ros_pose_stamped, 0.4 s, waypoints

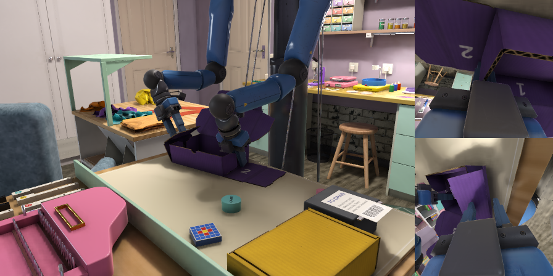R 477 -138 94, 3 55 -84, 3 -84 -55, 42. L 444 118 29, -43 0 -90, 1 -100 0, 6. Base. Camera 1289 713 423, -72 -63 -29, -65 76 -3
right_pose: {position: {x: 0.4769, y: -0.1380, z: 0.0940}, orientation: {x: -0.958, y: -0.008, z: -0.018, w: 0.285}}
right_gripper: {position: 0.0420}
left_pose: {position: {x: 0.4439, y: 0.1180, z: 0.0286}, orientation: {x: -0.976, y: -0.004, z: 0.220, w: 0.000}}
left_gripper: {position: 0.0062}
base: {forward: 0.0000, left: 0.0000, turn_left: 0.000}

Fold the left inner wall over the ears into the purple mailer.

right_pose: {position: {x: 0.4764, y: -0.1085, z: 0.0911}, orientation: {x: -0.944, y: -0.006, z: -0.021, w: 0.330}}
right_gripper: {position: 0.0475}
left_pose: {position: {x: 0.4425, y: 0.1172, z: 0.0236}, orientation: {x: -0.974, y: -0.003, z: 0.225, w: 0.001}}
left_gripper: {position: 0.0014}
base: {forward: 0.0000, left: -0.0001, turn_left: 0.000}
